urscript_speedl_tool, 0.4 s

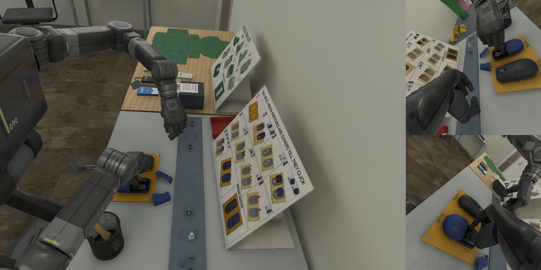R -160 649 531, 9 99 8, 0 -8 100, 1, tips 16 35 124, 16 57 125, 7 45 63, -10 43 56, -22 41 51. L -71 615 703, -1 100 0, -39 0 92, 6, tips 17 -32 106, 18 -62 108, 7 -44 74, -10 -41 66, -22 -39 59. Base. Camera 1493, 5 65 76, 100 -7 0

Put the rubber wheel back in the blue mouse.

speedl(in_tool([0.000, 0.001, 0.017, 0.01, 0.00, 0.00]), a=5) # right
rq_move(255) # right
set_thumb([0.000, 0.000, 0.000]) # right
set_index([0.000, 0.000, 0.000]) # right
set_middle([0.000, 0.000, 0.000]) # right
set_ring([0.000, 0.000, 0.000]) # right
set_little([0.000, 0.000, 0.000]) # right
speedl(in_tool([0.000, 0.000, 0.000, 0.00, 0.00, 0.00]), a=5) # left
rq_move(239) # left
set_thumb([0.000, 0.000, 0.000]) # left
set_index([0.000, 0.000, 0.000]) # left
set_middle([0.000, 0.000, 0.000]) # left
set_ring([0.000, 0.000, 0.000]) # left
set_little([0.000, 0.000, 0.000]) # left
set_base([0.000, 0.000, 0.000])
